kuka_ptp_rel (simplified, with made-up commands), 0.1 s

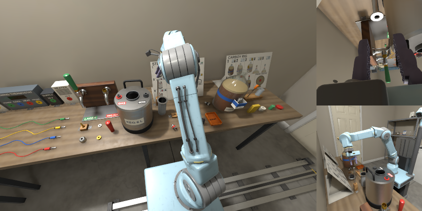R joints -16 34 -33 73 10 103 39, 627 59 270, 0 42 -91, -100 0 0, 30. Torso joints 395. Camera 18 170 633, 67 -13 -73, -19 -98 0

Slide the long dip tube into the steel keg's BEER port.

PTP_REL {A1 -0.27, A2 -0.20, A3 -0.09, A4 1.48, A5 0.69, A6 -1.38, A7 -0.11}
GRIP(25.4)
